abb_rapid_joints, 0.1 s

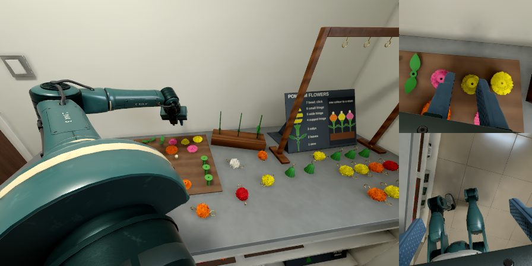R joints 144 35 -112 97 -47 97 -123, 388 -151 374, 0 0 -100, 0 -100 0, 110. L joints 53 105 -64 99 -113 57 61, 372 672 139, 35 45 -82, 80 -60 1, 29. Torso joints 347. Base. Head 55 32. Camera 81 73 496, 49 69 -54, 82 -58 0
T_ROB_R: MoveAbsJ [143.5,34.8,-111.6,97.2,-46.6,97.1,-123.3], vmax, fine, tool0;
T_ROB_R: g_MoveTo 110.0;
T_ROB_L: MoveAbsJ [53.3,104.6,-64.3,98.6,-113.0,57.3,60.7], vmax, fine, tool0;
T_ROB_L: g_MoveTo 29.2;
Set_torso [347.2];
Set_base [0.0,0.0,0.0];
Set_head [54.7,32.4];

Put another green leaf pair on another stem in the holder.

T_ROB_R: MoveAbsJ [143.5,34.8,-111.6,97.4,-46.7,97.0,-123.3], vmax, fine, tool0;
T_ROB_L: MoveAbsJ [52.8,107.3,-72.5,95.3,-112.0,48.0,60.0], vmax, fine, tool0;
Set_torso [348.6];
Set_base [0.1,0.1,0.0];
